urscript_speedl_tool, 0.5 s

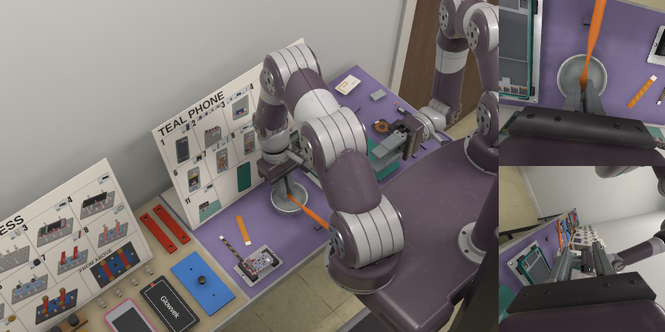R 238 1266 929, -77 1 -64, -1 -100 0, 40. L 31 1370 917, 15 97 -18, -78 0 -63, 12. Base. Camera 1401, -3 81 59, 100 4 0

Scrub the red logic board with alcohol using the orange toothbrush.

speedl(in_tool([0.000, 0.000, 0.000, 0.00, 0.00, 0.00]), a=5) # right
rq_move(147) # right
speedl(in_tool([0.015, 0.000, -0.059, 0.00, 0.00, 0.00]), a=5) # left
rq_move(255) # left
set_base([0.000, 0.000, 0.000])
